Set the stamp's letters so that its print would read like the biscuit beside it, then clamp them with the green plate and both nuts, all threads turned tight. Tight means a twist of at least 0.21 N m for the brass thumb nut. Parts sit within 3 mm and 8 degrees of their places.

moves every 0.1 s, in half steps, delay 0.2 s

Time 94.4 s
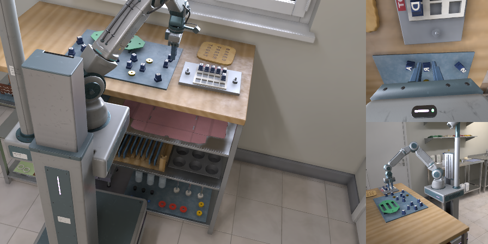C541 R517722624500600500485500401025e494616552

hold
R496504501
hold
hold
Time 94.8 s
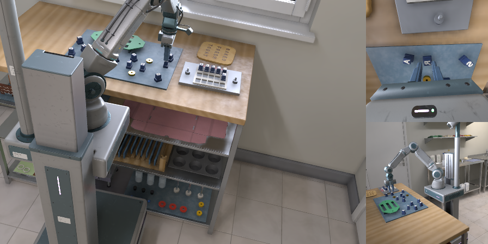C541 R511725626500600500485500401025e492617555

R500508500
R501516498
R501526498
R500530500500498500500
R500528500
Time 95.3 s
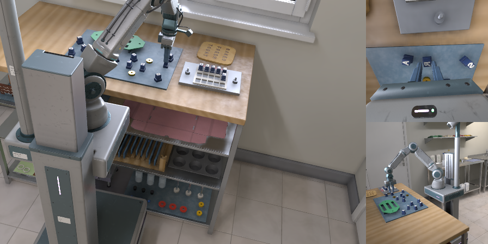C541 R511727625500600500485500401025e493617556

R500522500
R500512500
hold
hold
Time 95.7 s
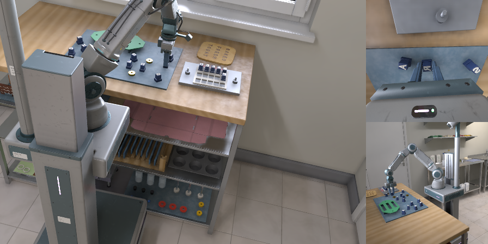C541 R511732625500600500485500401025e494620558

R501502498500500500475
hold
hold
R500502500
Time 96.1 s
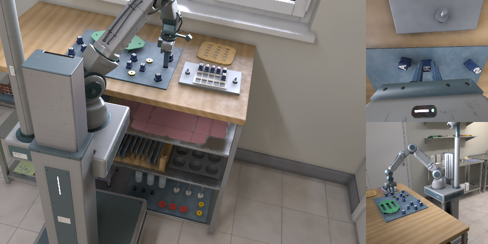C541 R511733625500600500486500401020e494620558

R500496500
R500488500
R500468500
R500446500
R514432496
R535426488501500503500
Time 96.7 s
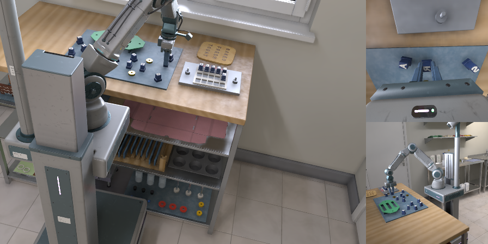C541 R511730625500600500485500401020e493619557

R564442479503502503500
R587470472505502504500e534508461
R602494466505502504500
R609502464504500506500
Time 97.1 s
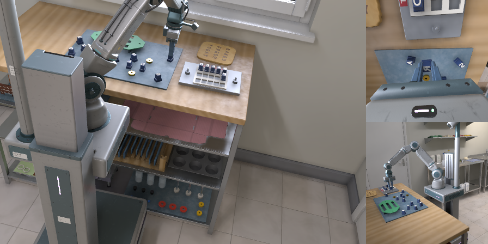C541 R518716623499600501485501401020e492614550

R606500465505502504500
R606502465505502504500
R606506465505502504500
R604512465505500504500
